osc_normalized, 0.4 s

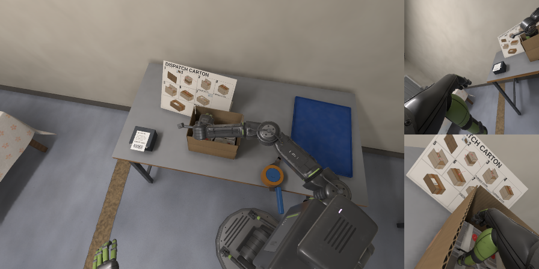R 665 -213 906, 4 -8 -100, 47 -88 9, 86, tips 15 -4 124, 21 97 125, 4 98 126, -12 98 121, -27 95 107. L 467 443 1122, 38 -18 -91, -83 38 -42, 96, tips 15 13 123, 21 -105 124, 4 -106 125, -13 -107 122, -28 -104 102. Base. Camera 293 207 1977, 29 -32 -90, -74 -67 0

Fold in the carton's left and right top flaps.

[-0.029, 0.045, 0.464, 0.069, 0.040, -0.001, -0.80, 0.000, 0.000, 0.000, 0.000, 0.000, 0.000, 0.000, 0.000, 0.000, 0.000, 0.000, 0.000, 0.000, 0.000, 0.000, 0.010, -0.179, -0.044, -0.003, -0.032, 0.149, -1.00, 0.000, 0.000, 0.000, 0.000, 0.000, 0.000, 0.000, 0.000, 0.000, 0.000, 0.000, 0.000, 0.000, 0.000, 0.000, 0.000, 0.000, 0.000]
